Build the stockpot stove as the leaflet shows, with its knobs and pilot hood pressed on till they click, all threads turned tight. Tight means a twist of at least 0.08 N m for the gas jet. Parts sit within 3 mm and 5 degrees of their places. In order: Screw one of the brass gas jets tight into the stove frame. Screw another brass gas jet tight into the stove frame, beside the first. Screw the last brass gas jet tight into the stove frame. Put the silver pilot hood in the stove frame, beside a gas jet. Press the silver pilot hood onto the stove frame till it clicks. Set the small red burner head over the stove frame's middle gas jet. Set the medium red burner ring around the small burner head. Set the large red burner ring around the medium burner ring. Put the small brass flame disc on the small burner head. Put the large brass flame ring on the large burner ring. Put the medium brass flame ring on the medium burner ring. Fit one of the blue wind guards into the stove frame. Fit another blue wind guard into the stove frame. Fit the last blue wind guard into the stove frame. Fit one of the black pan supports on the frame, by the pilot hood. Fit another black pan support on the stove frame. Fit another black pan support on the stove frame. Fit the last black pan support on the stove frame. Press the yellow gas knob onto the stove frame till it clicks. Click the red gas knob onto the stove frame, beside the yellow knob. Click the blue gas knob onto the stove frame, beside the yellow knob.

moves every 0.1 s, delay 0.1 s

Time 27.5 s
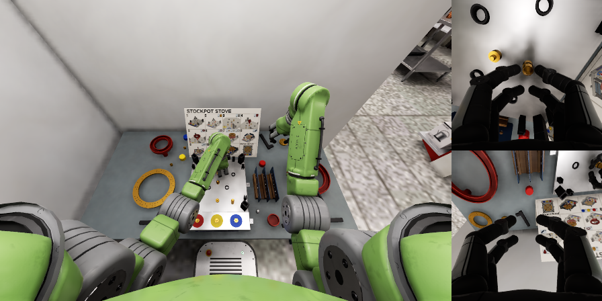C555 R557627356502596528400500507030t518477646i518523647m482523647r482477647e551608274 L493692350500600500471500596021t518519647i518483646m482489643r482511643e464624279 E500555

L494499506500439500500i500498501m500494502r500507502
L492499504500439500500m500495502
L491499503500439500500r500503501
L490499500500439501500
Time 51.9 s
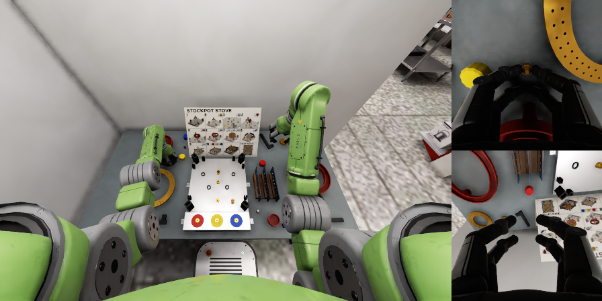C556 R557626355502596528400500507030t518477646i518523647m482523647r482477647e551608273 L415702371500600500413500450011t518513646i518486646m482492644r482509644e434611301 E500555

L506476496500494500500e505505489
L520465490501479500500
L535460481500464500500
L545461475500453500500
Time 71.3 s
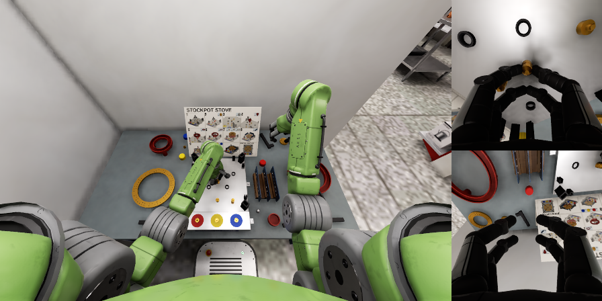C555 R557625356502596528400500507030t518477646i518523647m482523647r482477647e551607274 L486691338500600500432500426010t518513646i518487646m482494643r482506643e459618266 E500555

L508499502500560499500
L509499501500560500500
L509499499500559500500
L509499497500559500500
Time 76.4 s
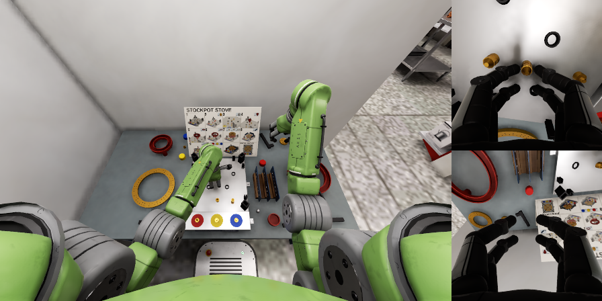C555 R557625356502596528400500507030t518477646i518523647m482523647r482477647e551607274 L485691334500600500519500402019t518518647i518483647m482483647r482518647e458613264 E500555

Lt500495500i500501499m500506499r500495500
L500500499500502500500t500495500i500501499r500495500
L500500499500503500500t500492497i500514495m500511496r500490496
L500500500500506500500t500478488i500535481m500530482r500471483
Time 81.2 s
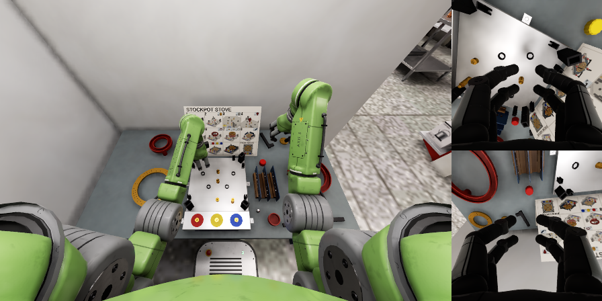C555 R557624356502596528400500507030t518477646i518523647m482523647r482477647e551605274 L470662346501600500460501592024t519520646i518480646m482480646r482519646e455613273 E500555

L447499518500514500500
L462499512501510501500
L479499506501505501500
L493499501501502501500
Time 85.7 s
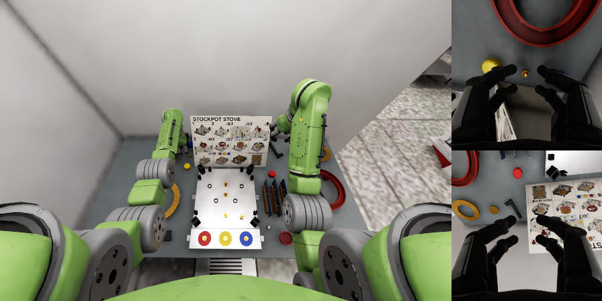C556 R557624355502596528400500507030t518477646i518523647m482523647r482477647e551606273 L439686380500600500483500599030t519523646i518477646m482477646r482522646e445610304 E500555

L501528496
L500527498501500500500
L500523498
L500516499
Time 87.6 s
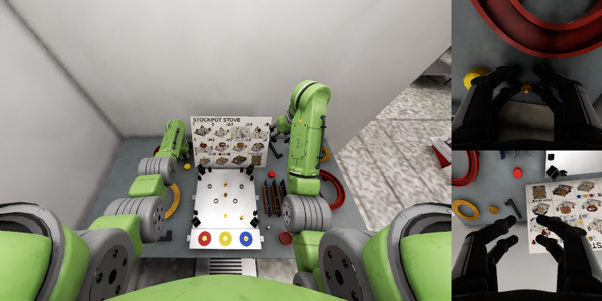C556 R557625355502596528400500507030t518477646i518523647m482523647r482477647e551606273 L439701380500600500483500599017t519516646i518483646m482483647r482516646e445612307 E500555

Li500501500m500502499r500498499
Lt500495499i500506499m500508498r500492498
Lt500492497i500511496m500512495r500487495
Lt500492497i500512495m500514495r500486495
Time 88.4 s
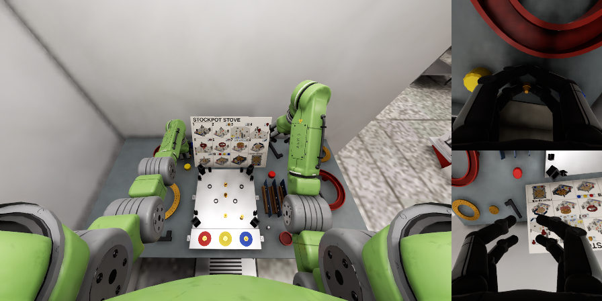C556 R557625355502596528400500507030t518477646i518523647m482523647r482477647e551606273 L439701380500600500483500599000t519508645i518494644m482487646r482514646e445612307 E500555

L500482499t500501500i500499500m500507497r500493497
L500467499t500496498i500506498m500512495r500488495
L501452498t500494498i500508497m500514495r500486495
L501440498
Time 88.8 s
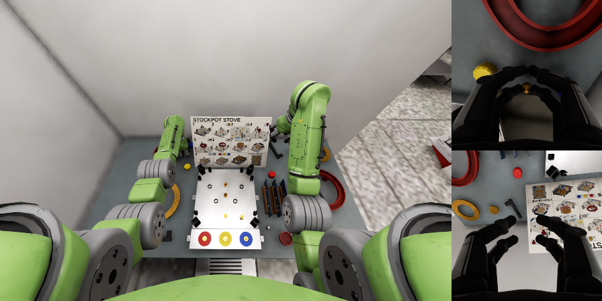C556 R557625355502596528400500507030t518477646i518523647m482523647r482477647e551606273 L439692380500600501483499599000t519508644i518494644m482487646r482513646e445612305 E500555

L500433498t500499500i500501500m500509497r500491497
L502431498499495500500t500503501i500496501m500505498r500495498
L505431496499486500500
L509444492499473499500t500501500i500499500m500507497r500493497
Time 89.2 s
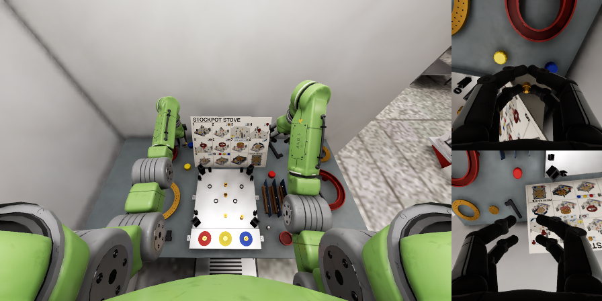C555 R557625356502596528400500507030t518477646i518523647m482523647r482477647e551606273 L440665380500600501478499598000t519509645i518493644m482486647r482514646e446606302 E500555

L514464488499460499500t500496498i500506498m500512495r500488495
L517483485499452500500t500494498i500508497m500514495r500486495
L518494485499449500500t500496498
L517499485499448499500t500499500i500501500m500509497r500491497
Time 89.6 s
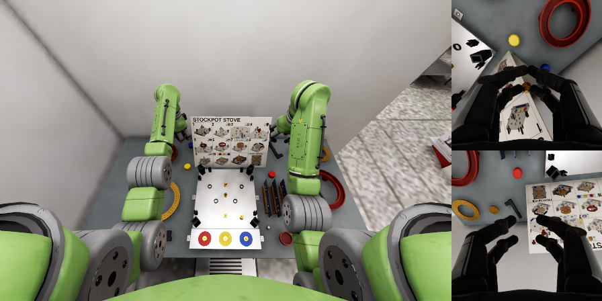C556 R557625356502596528400500507030t518477646i518523647m482523647r482477647e551606273 L445652375499600501429498570000t519507644i518495643m482487646r482513646e448597298 E500555

L517500485499448499500t500503501i500496501m500505498r500495498e507496491
L517500485499448499500e507501491
L517499486499449500500t500501500i500499500m500507497r500493497e507501491
L517499486499449500500t500496498i500506498m500512495r500488495e506502491
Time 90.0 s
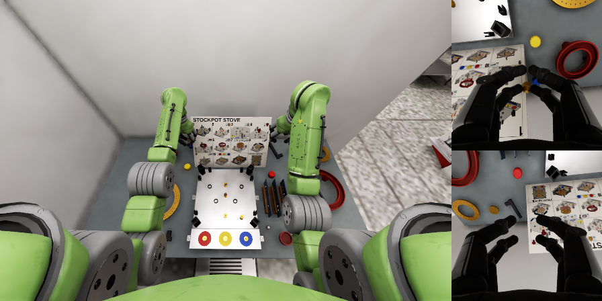C556 R557625356502596528400500507030t518477646i518523647m482523647r482477647e551607273 L453652370500600501400500504002t519510645i518492644m482486647r482514646e451597293 E500555

L517499485500448500500t500494498i500508497m500514495r500486495e506502490
L517500485500448500500e506502489
L517499485500449500500t500499500i500501500m500509497r500491497e506502490
L517500486500449499500t500503501i500497501m500505498r500495498e505504491
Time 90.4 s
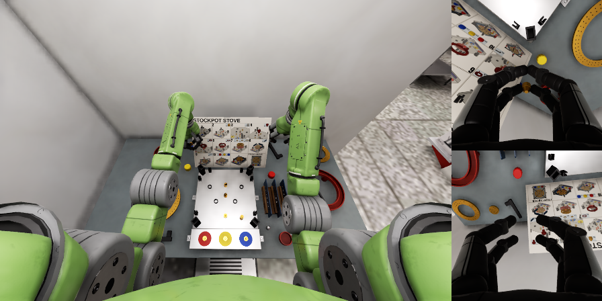C555 R557626356502596528400500507030t518477646i518523647m482523647r482477647e551607273 L460653364499600500423499436000t519507644i518494644m482487647r482513646e454598288 E500555

L517500486500448499500i500497501e505505491
L516499486499448499500t500501500i500499500m500507497r500493497e505504492
L517499485499448500500t500496498i500505497m500512495r500488495e505505492
Re500499502 L517500485500448500500t500495498i500507497m500514495r500486495e505508492
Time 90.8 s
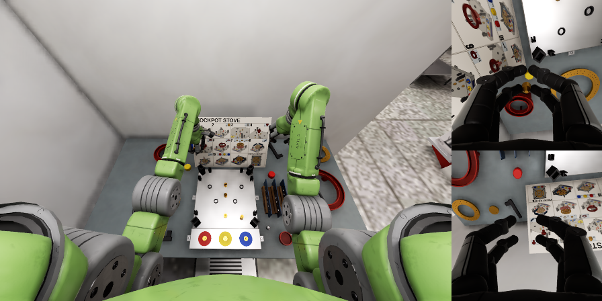C555 R557626356502596528400500507030t518477646i518523647m482523647r482477647e551607273 L467653359500600500486500401001t519509645i518492644m482486646r482514646e456600283 E500555

Re500498501 L517500485500449500500m500514495e505509491
L516499485500449500500t500499500i500501500m500509497r500491497
L516499485499448500500t500503501i500496502m500505498r500495498
L517499486500448499500
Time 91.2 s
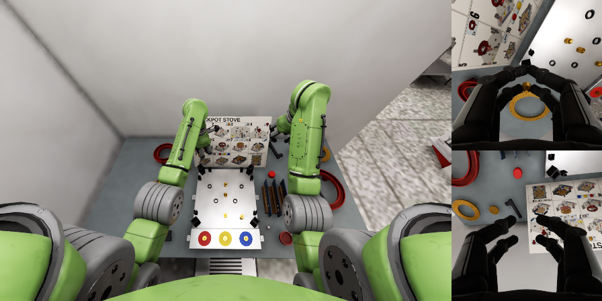C555 R557625356502596528400500507030t518477646i518523647m482523647r482477647e551606273 L474652353500600500556500417000t519508645i518494644m482487647r482513647e458601279 E500555

L517500486500449499500t500501500i500499500m500507497r500493497
L514500487500455500500t500496498i500506497m500512495r500488495
L511499490500465500500t500494498i500508497m500514495r500486495
L507499493500478500500m500514495
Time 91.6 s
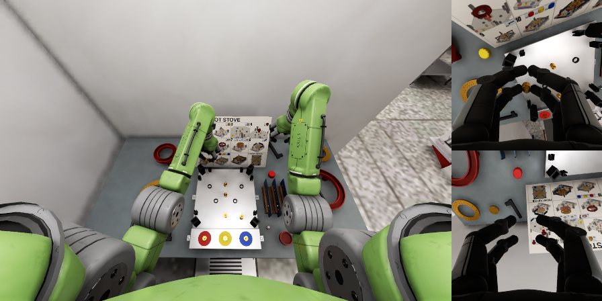C555 R557625356502596528400500507030t518477646i518523647m482523647r482477647e551606273 L480652349500600500593500464000t519509644i518493644m482486646r482513646e459599275 E500555

L503500496499490500500t500499500i500501500m500509497r500491497
L500500498499497500500t500503501i500496501m500505498r500495498
hold
Lt500501500i500499500m500507497r500493497
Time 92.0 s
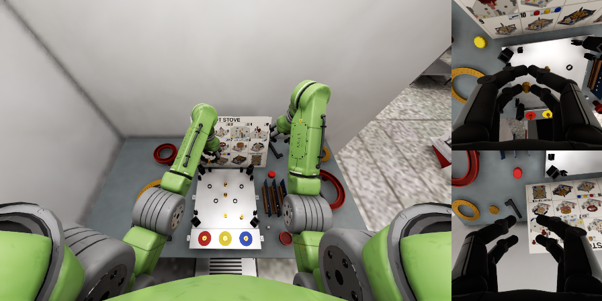C555 R557625356502596528400500507030t518477646i518523647m482523647r482477647e551606273 L482652347500600499599500484000t519509645i518493644m482486647r482514647e459600274 E500555

Lt500496498i500506498m500512495r500488495
Lt500494498i500508497m500514495r500486495
hold
Lt500499500i500501500m500509497r500491497 B499500500
Lt500503501i500496501m500505498r500495498 B497499500
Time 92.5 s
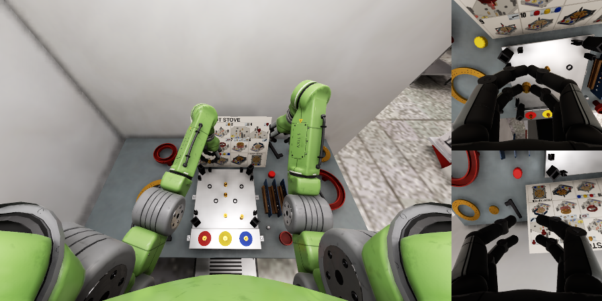C555 R557625356502596528400500507030t518477646i518523647m482523647r482477647e551606273 L482652347500600499599500484000t519507644i518495644m482487646r482513646e459600274 E500555

Li500497501 B496499500
Lt500501500i500499500m500507497r500493497 B495498500
Lt500496498i500506497m500512495r500488495 B494498500
L500499499t500495498i500508497m500514495r500486495 B493497500
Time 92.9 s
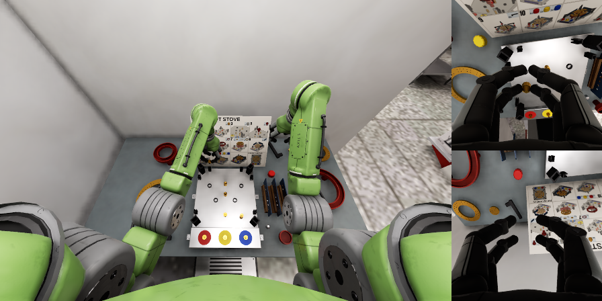C556 R557625356502596528400500507030t518477646i518523647m482523647r482477647e551606272 L482652347500600499599500484002t519510645i518492644m482486647r482514647e460599273 E500555

Lm500514494 B492498500
Lt500499500i500501500m500509497r500491497 B491497500
Lt500502501i500496501m500505498r500495498 B490497500
Lt500502501i500496501 B490497500
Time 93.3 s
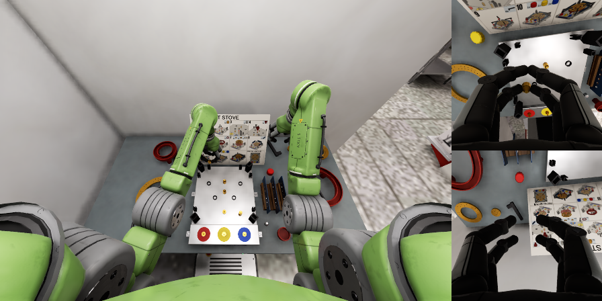C556 R557625356502596528400500507030t518477646i518523647m482523647r482477647e551606273 L482652347500600499599500484000t519508644i518495644m482487646r482513647e459599274 E500555

Lt500501500i500499500m500507497r500493497 B490497500
Lt500496498i500506498m500512495r500488495 B490497500
Lt500495498i500508497m500514495r500486495 B489496500
Lr500487494 B489496500
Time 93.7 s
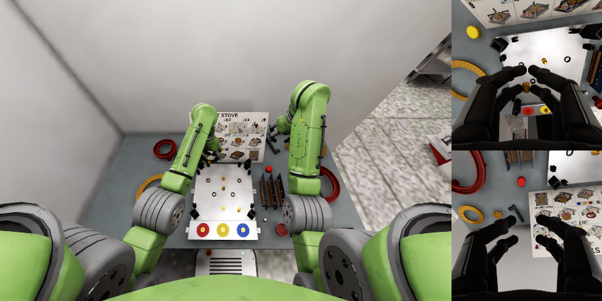C555 R557625356502596528400500507030t518477646i518523647m482523647r482477647e551606273 L482652347500600499599500484000t519508645i518493644m482486646r482513646e460599274 E500555

Lt500499500i500501500m500509497r500491497 B490496500
Lt500503501i500496501m500505498r500495498 B490497500
B490497500
Lt500501500i500499500m500507497r500493497 B491497500
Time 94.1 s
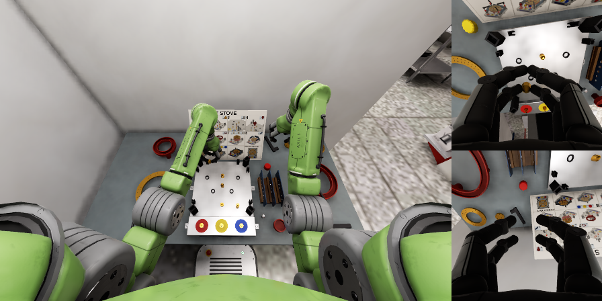C555 R557625356502596528400500507030t518477646i518523647m482523647r482477647e551606273 L482652347500600499599500484000t519508645i518494644m482486647r482513647e459599274 E500555

Lt500496498i500506498m500512495r500488495 B492498500
Lt500494498i500508497m500514495r500486495 B493498500
B493498500
Lt500499500i500501500m500509497r500491497 B494498500
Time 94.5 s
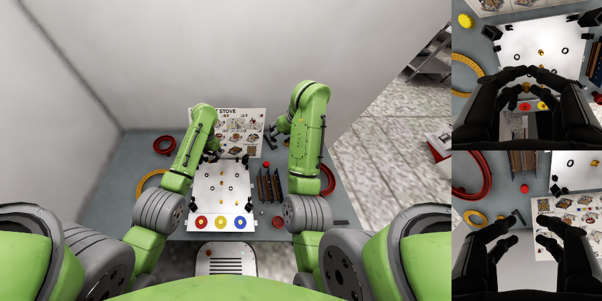C555 R557625356502596528400500507030t518477646i518523647m482523647r482477647e551606273 L482652347500600499599500484000t519508644i518495643m482487646r482513646e459599274 E500555

Lt500503501i500496501m500505498r500495498 B495498500
B497499500
Lt500501500i500499500m500507497r500493497 B498499500
Lt500496498i500506498m500512495r500488495
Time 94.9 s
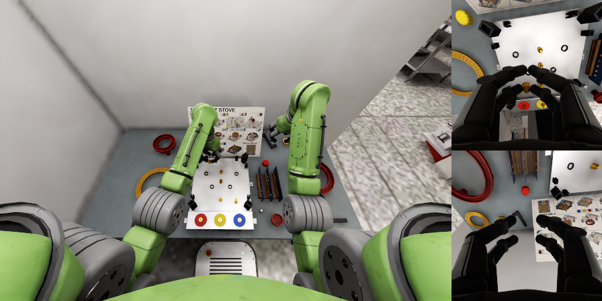C555 R557625356502596528400500507030t518477646i518523647m482523647r482477647e551606274 L482652347500600499599500484001t519509645i518492644m482486647r482514647e459599274 E500555

Lt500494498i500508497m500514495r500486495 B499500500
B499500500
Lt500501500i500499500m500507497r500493497 B497499500
Lt500503501i500496501m500505498r500495498 B496499500
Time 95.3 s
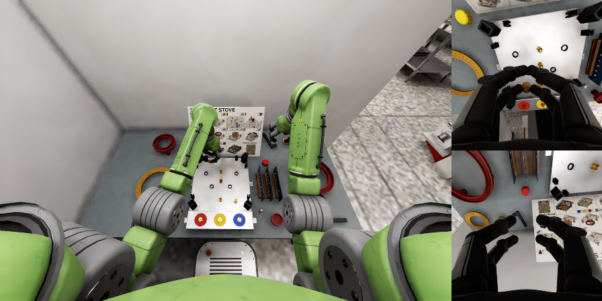C556 R557625356502596528400500507030t518477646i518523647m482523647r482477647e551606273 L482652347500600499599500484000t519507644i518495643m482487646r482513646e459599274 E500555

B495498500
Lt500499500i500501500m500508497r500492497 B494498499
Lt500495498i500507498m500513495r500487495 B493498500
Li500508497m500514495 B492498500
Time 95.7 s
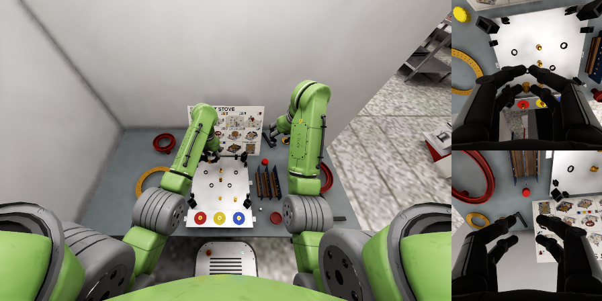C555 R557625356502596528400500507030t518477646i518523647m482523647r482477647e552606273 L482652347500600499599500484002t519510645i518492644m482486647r482514647e460599274 E500555

Lr500487494 B492497500
Lt500501500i500499500m500507497r500493497 B491497500
Lt500503501i500496501m500505498r500495498 B490497500
B489497500
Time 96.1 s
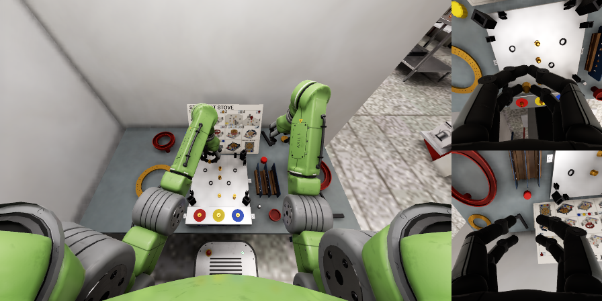C555 R557625356502596528400500507030t518477646i518523647m482523647r482477647e551606273 L482652347500600499599500484000t519508645i518495644m482487647r482513646e460599274 E500555

Lt500499500i500501500m500508497r500492497 B489496500
Lt500495498i500507497m500513495r500487495 B490496500
Lt500494498m500514495r500486495 B490497500
Lt500496498 B490497500
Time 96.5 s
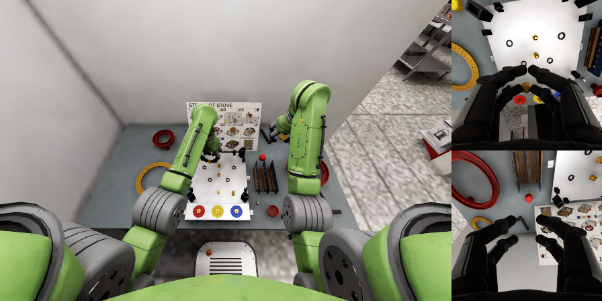C555 R557625356502596528400500507030t518477646i518523647m482523647r482477647e551606273 L482652347500600499599500484000t519508645i518494644m482486646r482513646e460599274 E500555

Lt500501500i500499500m500507497r500493497 B490497500
Lt500503501i500496501m500505498r500495498 B490497500
B491497500
Lt500499500i500501500m500508497r500492497 B491497500
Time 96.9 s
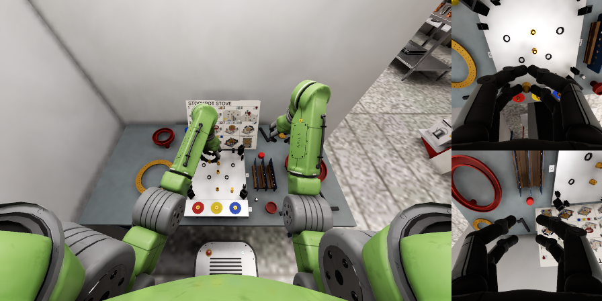C556 R557625356502596528400500507030t518477646i518523647m482523647r482477647e551606273 L482652347500600499599500484000t519509645i518493644m482486647r482514646e459599274 E500555

Lt500495498i500507498m500513495r500487495 B492497500
Li500508497m500514494r500486494 B493498499
B495498499
Lt500501500i500499500m500507497r500493497 B496499500
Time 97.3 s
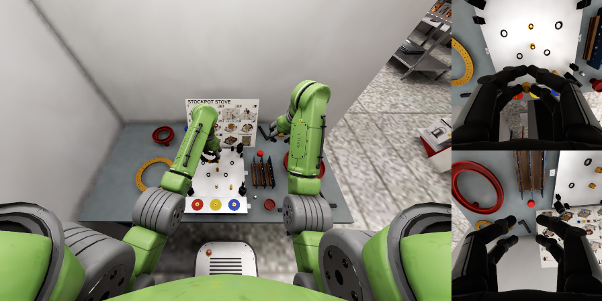C555 R557625356502596528400500507030t518477646i518523647m482523647r482477647e551606273 L482652347500600499599500484000t519507644i518494644m482487646r482513646e460599274 E500555

Lt500503501i500496502m500505499r500495499 B497499501
hold
Lt500499500i500501500m500508497r500492497 B498499500
Lt500495498i500507497m500513495r500487495 B491497499
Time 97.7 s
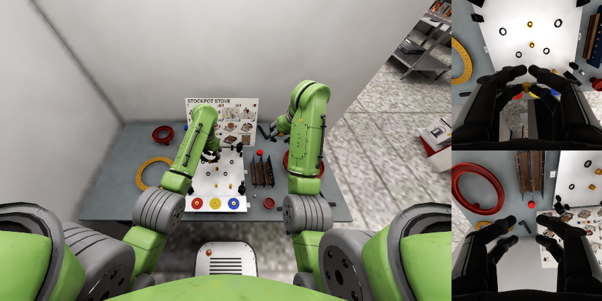C555 R557625356502596528400500507030t518477646i518523647m482523647r482477647e551606273 L482652347500600499599500484002t519510645i518492645m482486647r482514647e459599274 E500555

Li500508496m500514494r500486494 B478493499
L501498496501500500500t500496498 B469490500
Lt500503501i500496501m500505498r500495498 B471491500
B483495500
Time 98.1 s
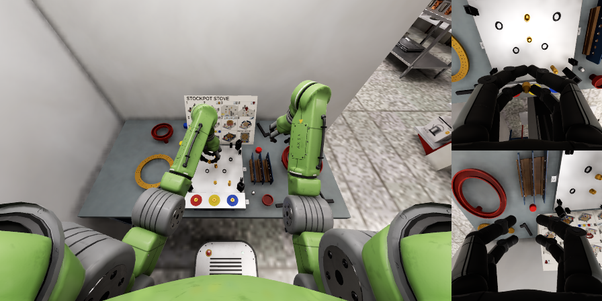C556 R557626354502596527400500507030t518477646i518523647m482523647r482477647e552606269 L482652345500600499599499484000t519507644i518495643m482487646r482513646e460599270 E500555

Lt500502501
Lt500498499i500502499m500509496r500491496
Lt500494497i500508497m500514494r500486494
L497503506
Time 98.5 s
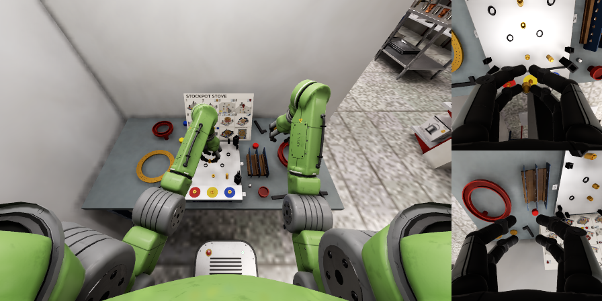C555 R557624357502596528400500507030t518477646i518523647m482523647r482477647e550606277 L481651349500600501599500484002t519510645i518492644m482486646r482513646e459600278 E500555

Lr500487495
Lt500503501i500497501m500505498r500495498
Li500496502m500505499r500495499
Lt500502501
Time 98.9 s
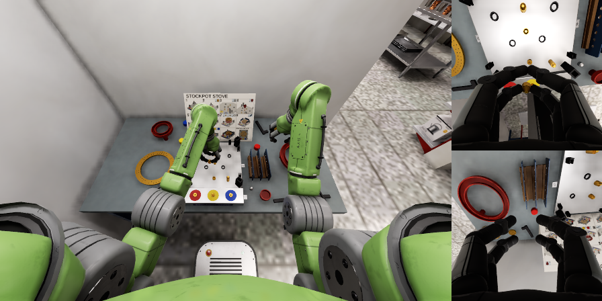C556 R557625355502596527400500507030t518477646i518523647m482523647r482477647e551606271 L482652346500600500599500484000t519508644i518494643m482486646r482513646e460599272 E500555

Lt500498500i500502500m500509497r500491497
Lt500494498i500508496m500514494r500486494
hold
hold
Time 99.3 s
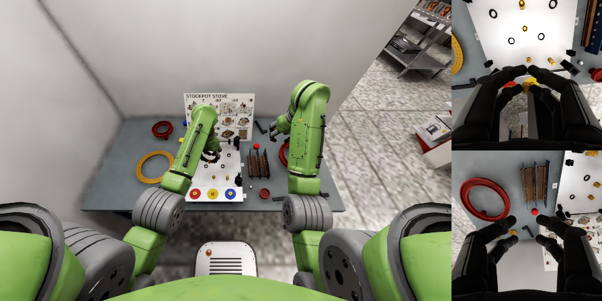C555 R557625356502596528400500507030t518477646i518523647m482523647r482477647e551606274 L482652348500600500599500484000t519508644i518494644m482486647r482513646e459600274 E500555

R500498495 Lt500503501i500496501m500505498r500496498
hold
L500499497
Lt500498500i500503500m500509497r500491497
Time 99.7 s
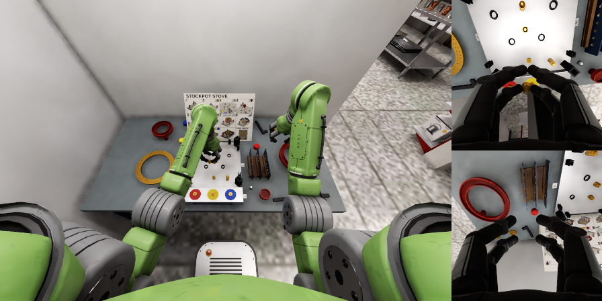C555 R557625355502596528400500507030t518477646i518523647m482523647r482477647e551606273 L482652347500600500599500484001t519509645i518492644m482486646r482514646e459600274 E500555

Lt500494498i500508497m500514495r500486495
hold
hold
Lt500502501i500498501m500506498r500494498
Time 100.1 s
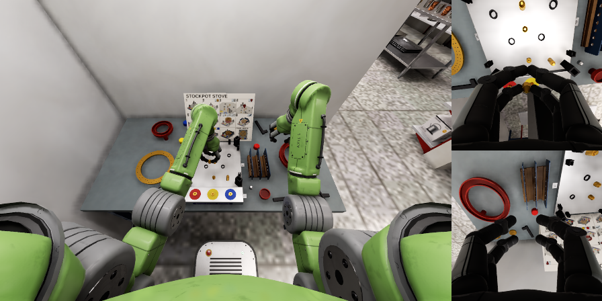C556 R557625356502596528400500507030t518477646i518523647m482523647r482477647e551606273 L482652347500600500599500484000t519507645i518494644m482487646r482513646e459600274 E500555

Lt500503500i500497501m500504498r500495498
L500511498500496500500t500503500i500497501
L500527498500489500500t500499500i500501500m500508497r500492497
L501547498500481500500t500495498i500507497m500513495r500487495
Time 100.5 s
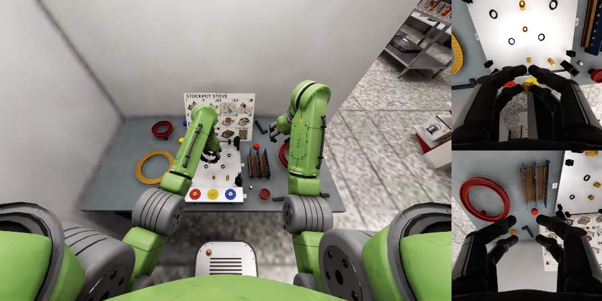C555 R557625356502596528400500507030t518477646i518523647m482523647r482477647e551606273 L482652347500600500599500484001t519509645i518493644m482486647r482514646e459600274 E500555

L501561497500476500500m500514495r500486495
L500561496501477500500t500496498
L500548497501481500500t500501501i500499501m500507498r500493498
Re500499501 L500529498501488500500t500503501i500496501m500505498r500495498e500516500
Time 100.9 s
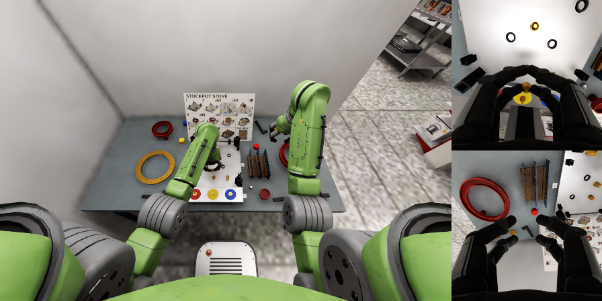C555 R557625356502596528400500507030t518477646i518523647m482523647r482477647e551606273 L482673346500600499599500512000t519507644i518495643m482487646r482513646e459608273 E500555

L500511498m500505498r500495498
L500501498501499500500t500499500i500501500m500508497r500492497
Lt500495498i500507497m500513495r500487495
L500500499i500508497m500514494r500486494
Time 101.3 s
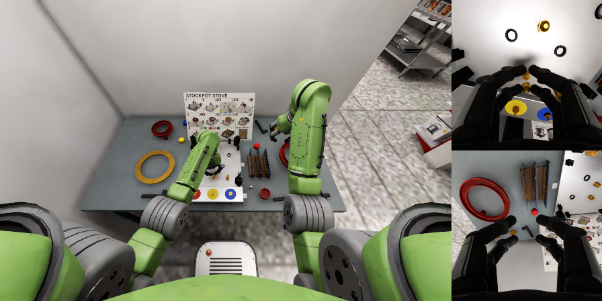C555 R557624355502596528400500507030t518477646i518523647m482523647r482477647e551605273 L482682346500600500597500526002t519510645i518492644m482486647r482514647e459612272 E500555

Lt500496498e501495502
L500505500t500501500i500499500m500507497r500493497
L499513500t500503501i500496501m500505498r500496498
L499517499
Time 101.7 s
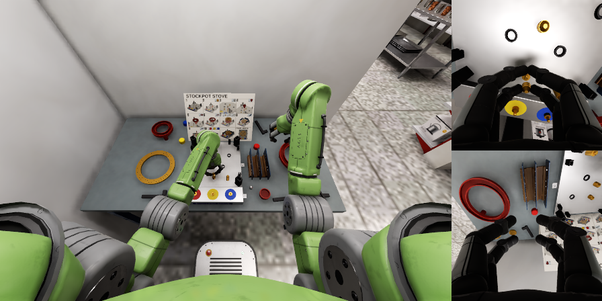C555 R557625356502596528400500507030t518477646i518523647m482523647r482477647e551605273 L482683346500600500597500526000t519507644i518495643m482487646r482513646e459611273 E500555

L500513500t500499500i500501500m500508497r500492497
L500508499t500495498i500507497m500513495r500487495
Lm500514495r500486495
L500500499
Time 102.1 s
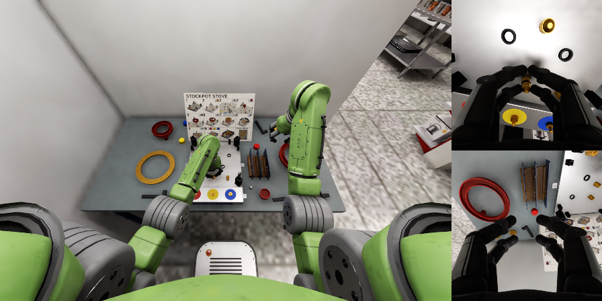C555 R557625356502596528400500507030t518477646i518523647m482523647r482477647e551605273 L482690346500600500597500526000t519508645i518494644m482486646r482513646e460614273 E500555

Lt500501501i500499501m500507498r500493498
Lt500503501i500496502m500505498r500496499
L502500499500516500500
L506500499500539500500t500499499i500501499m500509497r500492497
L508500498500555500500t500495498i500507497m500513495r500487495
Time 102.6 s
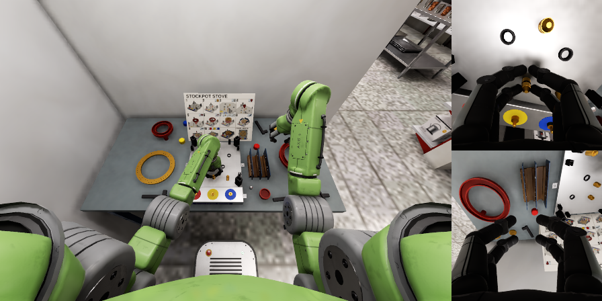C555 R557625356502596528400500507030t518477646i518523647m482523647r482477647e551605273 L483690346500600500598500518002t519510645i518492645m482486646r482513646e460614274 E500555

L509500496500559500500t500494498i500508497m500514495
L508500495501559500500r500487495
L507500493501559500500t500501501i500499501m500508498r500493498
L505500491500560500500t500503501i500496501m500505498r500496499
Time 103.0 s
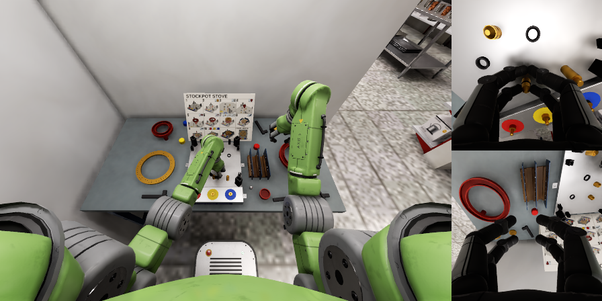C555 R557625355502596528400500507030t518477646i518523647m482523647r482477647e551605273 L486690345500600500581500442000t519507644i518495644m482486646r482513646e461616273 E500555

L504500491500560499500
L502501490500559499500t500499499i500501499m500509496r500493497
L500500490500559500500t500495498i500507497m500514495r500488495
L498500490500559500500t500495498i500508497m500514495r500487495
